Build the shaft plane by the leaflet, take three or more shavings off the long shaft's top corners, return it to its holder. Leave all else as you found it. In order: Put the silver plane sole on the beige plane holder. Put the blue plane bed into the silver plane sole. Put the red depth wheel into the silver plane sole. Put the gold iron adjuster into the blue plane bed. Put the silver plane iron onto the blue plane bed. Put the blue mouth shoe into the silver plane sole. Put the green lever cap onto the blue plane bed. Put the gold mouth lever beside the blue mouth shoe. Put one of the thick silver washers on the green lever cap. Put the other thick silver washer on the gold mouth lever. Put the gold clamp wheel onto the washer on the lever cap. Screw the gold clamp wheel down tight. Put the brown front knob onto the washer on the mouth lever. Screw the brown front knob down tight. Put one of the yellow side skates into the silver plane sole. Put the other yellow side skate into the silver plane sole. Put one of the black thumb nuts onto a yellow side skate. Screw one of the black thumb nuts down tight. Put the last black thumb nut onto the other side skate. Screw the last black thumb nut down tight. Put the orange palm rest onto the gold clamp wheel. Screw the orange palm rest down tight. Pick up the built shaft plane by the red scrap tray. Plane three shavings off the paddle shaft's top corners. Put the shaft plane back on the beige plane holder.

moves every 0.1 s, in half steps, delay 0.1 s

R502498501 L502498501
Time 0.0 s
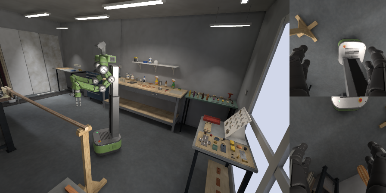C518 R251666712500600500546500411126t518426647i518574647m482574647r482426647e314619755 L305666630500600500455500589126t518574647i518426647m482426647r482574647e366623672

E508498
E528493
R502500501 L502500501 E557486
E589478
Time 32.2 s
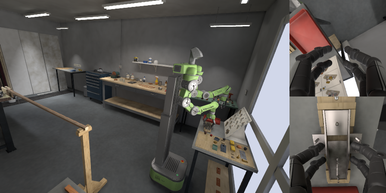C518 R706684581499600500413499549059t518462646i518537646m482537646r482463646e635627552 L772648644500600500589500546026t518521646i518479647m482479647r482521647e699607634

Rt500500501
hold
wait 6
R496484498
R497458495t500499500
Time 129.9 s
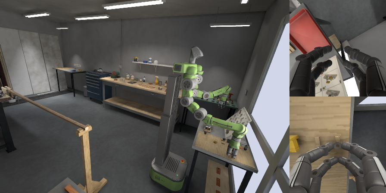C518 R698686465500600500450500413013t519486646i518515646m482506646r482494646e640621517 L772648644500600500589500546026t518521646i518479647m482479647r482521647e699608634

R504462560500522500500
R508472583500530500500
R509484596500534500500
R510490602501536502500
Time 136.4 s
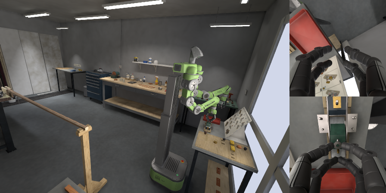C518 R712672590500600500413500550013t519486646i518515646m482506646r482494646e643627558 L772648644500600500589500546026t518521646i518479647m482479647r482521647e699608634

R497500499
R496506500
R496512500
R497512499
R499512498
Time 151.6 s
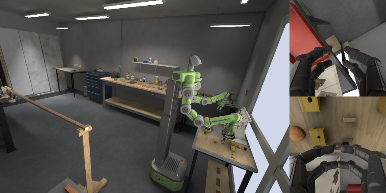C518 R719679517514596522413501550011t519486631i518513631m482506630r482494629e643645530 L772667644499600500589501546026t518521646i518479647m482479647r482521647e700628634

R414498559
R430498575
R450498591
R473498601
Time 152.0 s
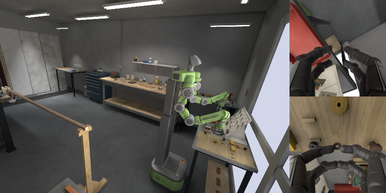C518 R700678530514597522413501550011t519486631i518513631m482506630r482494629e625649538 L772667644499600500589500546026t518521646i518479647m482479647r482521647e700628634

R492498603
R505498605
R510498605
R511498604
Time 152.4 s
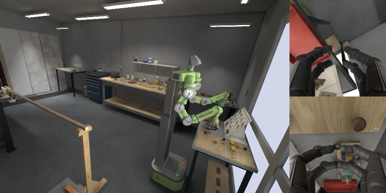C518 R698677553513597522413500550011t519486631i518513631m482506630r482494629e621652542 L772667644499600500589500546026t518521646i518479647m482479647r482521647e700628634

R508504583
R504514555
R502512527
Rt500502499i500495497m500498499r500502499
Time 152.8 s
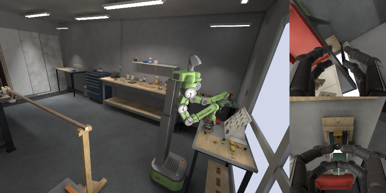C518 R700678570513597522413500550011t519486631i518513631m482506630r482494629e625654545 L773668644500600500589500546026t518521646i518479647m482479647r482521647e700628634

R498500501
hold
Ri500496498
R497504499
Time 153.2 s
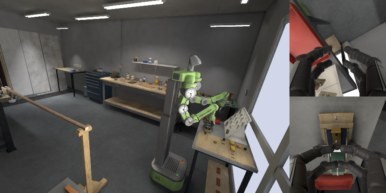C518 R700679572513597523413500550011t519486631i518513630m482506630r482493630e625654545 L772667644500600500589500546026t518521646i518479647m482479647r482521647e700628634

R497512499
R497516499
R497518499
R497512499
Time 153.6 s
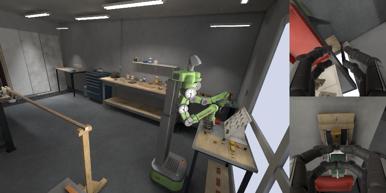C518 R700681572513597523413500550011t519486631i518513631m482506630r482493630e624655545 L772667644500600500589500546026t518521646i518479647m482479647r482521647e700628634

R497504499
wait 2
Rt500502499i500498499m500499499r500501499
Rt500501500i500499500m500499500r500501500
Rt500499500i500501500m500501500r500499500
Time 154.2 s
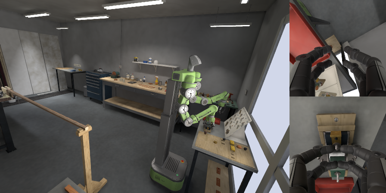C518 R700683572513597523413500550011t519486631i518513631m482506630r482493630e624656545 L772667644500600500589500546026t518521646i518479647m482479647r482521647e700628634

Rt500498500i500502500m500502500r500498500
Rt500497500i500503500m500503500r500498500
Rt500494500i500507500m500511500r500490500
Rt500494500i500507500m500512501r500488501
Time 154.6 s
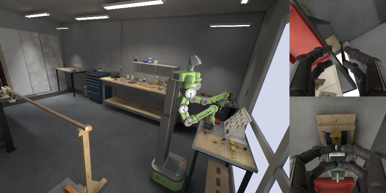C518 R700683572513597523413500550014t519484631i518514631m482508630r482492630e624656545 L772667644500600500589500546026t518521646i518479647m482479647r482521647e700628634

Rt500497500i500505500
hold
hold
Rm500501500
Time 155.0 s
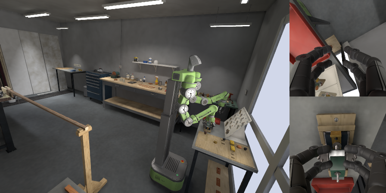C518 R700683572513597523413500550025t519479631i518520631m482519631r482480631e624656545 L772667644500600500589500546026t518521646i518479647m482479647r482521647e700628634

hold
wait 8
R497492499
R497476499
R497462499
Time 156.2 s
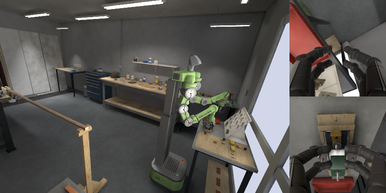C518 R700682572513597523413500550025t519480631i518521631m482520631r482480631e624656545 L772667644500600500589500546026t518521646i518479647m482479647r482521647e700628634

R497448499
R497444499
R497454499
R497468499
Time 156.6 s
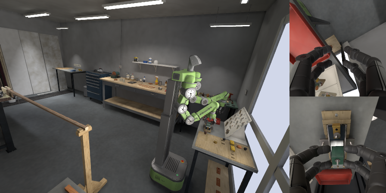C518 R700671572513596523413500550025t519480631i518521631m482520631r482480631e627651546 L772667644499600500589500546026t518521646i518479647m482479647r482521647e700628634

R497484499
hold
hold
Rt500499501i500501501m500501501r500499501
Rt500490509i500510509m500510509r500490509
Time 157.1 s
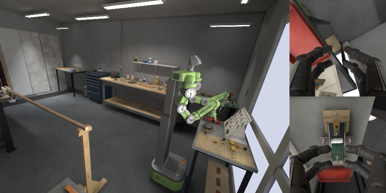C518 R700668572513597523413500550025t519480631i518521631m482520631r482480631e628648546 L772667644499600500589500546026t518521646i518479647m482479647r482521647e700628634

Rt500472516i500528516m500529516r500471516
Rt500457515i500544515m500544515r500456515
Rt500462508i500539508m500539508r500461508
Rt500472500i500528500m500528500r500472500
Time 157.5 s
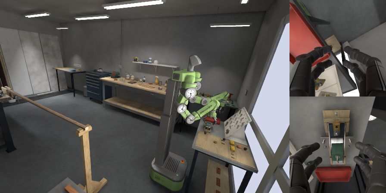C518 R700668572513597523413500550093t519445649i518554648m482554648r482446648e628648546 L772667644500600500589500546026t518521646i518479647m482479647r482521647e700628634

hold
Rt500494498
hold
R497502490500498500500t500505500i500496500m500496500r500504500
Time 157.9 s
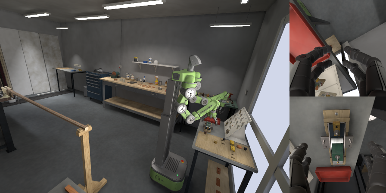C518 R700668572513597523413500550126t519426647i518573647m482573647r482427647e628648546 L772667644500600500589500546026t518521646i518479647m482479647r482521647e700628634

R492506466497492499500t500511500i500490500m500490500r500510500
R487512436496484500500t500512500i500488500m500489500r500511500
R483518413494478501500t500510499i500489499m500490499r500510499
R480520401491474501500t500506499i500489499m500490499r500510499
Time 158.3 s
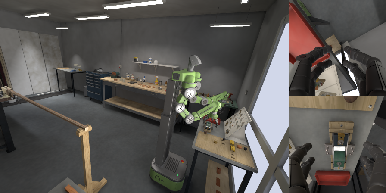C518 R699670562511597522409500542109t519438647i518562647m482563647r482437647e625647544 L772667644499600500589501546026t518521646i518479647m482479647r482521647e700628634

R478520397491474501500t500505500i500489500m500489500r500511500
R480520396492474502500t500505500i500488500m500488500r500512500
R480520396492472502500t500506500i500487500m500488500r500512500
R480520396494472501500t500508500i500488500m500488500r500512500
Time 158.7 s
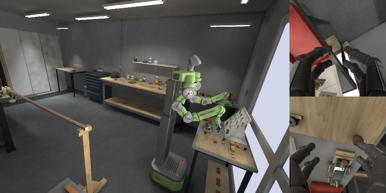C518 R695675539505598519403501523088t519445647i518549647m482550647r482450647e621643541 L772667644500600500589500546026t518521646i518479647m482479647r482521647e700628634

R480522396494474501500t500508500i500488500m500488500r500512500
R483522406492476502500t500509500i500488500m500488500r500512500
R486520427494480501500t500509500i500488500m500488500r500512500
R489514453496488500500t500509500i500495500m500495500r500506500
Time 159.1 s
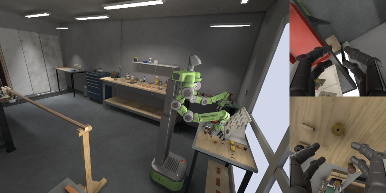C518 R691680518501599516400500504064t519455647i518535647m482536647r482464647e622639538 L772667644500600500589500546026t518521646i518479647m482479647r482521647e700628634

R494506478t500510500i500495500m500495500r500505500
R497502495498498501500t500512500m500496500r500504500
Rt500501500i500497500
R498498501t500504499i500491498m500490498r500510498
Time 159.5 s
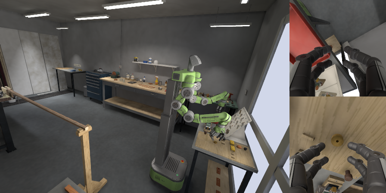C518 R690681514500599515400500499045t519468647i518529647m482530647r482470647e623639537 L772667644500600500589500546026t518521646i518479647m482479647r482521647e700628634

Rt500504500i500499500m500499500r500501500
R497510499t500504499i500497499m500497499r500503499
R497524499t500500501i500504501m500504501r500496501e495508503
R497528499t500502500e495508503
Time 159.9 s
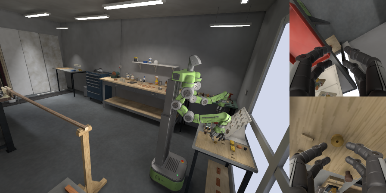C518 R690683514499599514400500499038t519471646i518525646m482525646r482475646e623639537 L772667644499600500589500546026t518521646i518479647m482479647r482521647e700628634

R498526501e495508503
R498516501499500498500t500502500m500501500r500499500e497508502
Re498504501
hold
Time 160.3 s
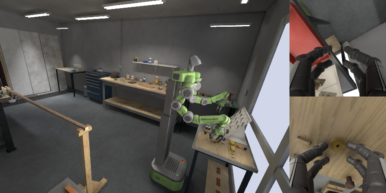C518 R690687514500599514400500500040t519472647i518528646m482528647r482472647e622641537 L772667644500600500589500546026t518521646i518479647m482479647r482521647e700628634

hold
Rt500504500i500497500m500496500r500504500
Rt500509500i500491500m500490500r500509500
Rt500502500i500497500m500497500r500503500
Rt500506498i500491498m500492498r500508498
Rt500509497i500486496m500488496r500513496
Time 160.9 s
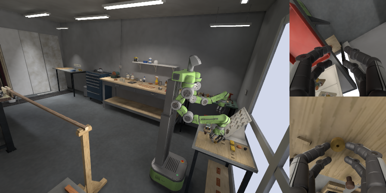C518 R690687514500599514400500499031t519477647i518524646m482522647r482478647e622641537 L772667644500600500589500546026t518521646i518479647m482479647r482521647e700628634

Rt500510497i500486496m500487496r500514496
R497496499r500509497
R497482499t500510498i500488497m500495499r500504499
R500466507500494500500t500507499i500491498m500501501r500499501
